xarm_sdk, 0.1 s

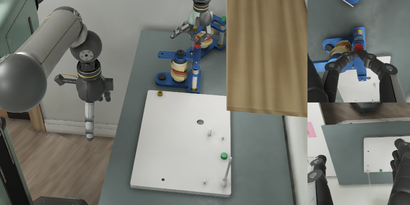R 351 -134 379, 0 0 -100, 0 100 0, 126, tips 0 -75 145, 23 74 147, 0 74 147, -23 74 147. L 637 504 189, 0 0 -100, 98 -21 0, 0, tips 0 9 145, 23 -101 131, 0 -6 147, -23 -103 129. Base. Camera 585 -939 1223, -6 72 -70, 100 9 0
right.set_servo_cartesian([350.6, -133.7, 378.7, -179.9, -0.1, 180.0])
right.set_gripper_position(850)
right.move_thumb(0.0, -75.3, 145.1)
right.move_index(23.0, 73.6, 146.7)
right.move_middle(0.0, 73.6, 146.7)
right.move_ring(-23.0, 73.6, 146.7)
left.set_servo_cartesian([637.2, 504.1, 188.7, 180.0, 0.3, 78.1])
left.set_gripper_position(0)
left.move_thumb(0.0, 9.3, 145.1)
left.move_index(23.0, -100.8, 130.8)
left.move_middle(0.0, -5.7, 147.1)
left.move_ring(-23.0, -102.8, 129.0)
base.move(0.0, 0.0, 0.0)

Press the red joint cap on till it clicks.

right.set_servo_cartesian([350.9, -133.5, 378.6, -180.0, -0.1, 180.0])
left.set_servo_cartesian([636.3, 504.1, 182.4, 180.0, 0.3, 78.1])
left.set_gripper_position(1)
left.move_thumb(0.0, -7.7, 136.1)
left.move_index(23.0, -96.9, 134.8)
left.move_middle(0.0, 21.3, 131.1)
left.move_ring(-23.0, -96.8, 134.0)
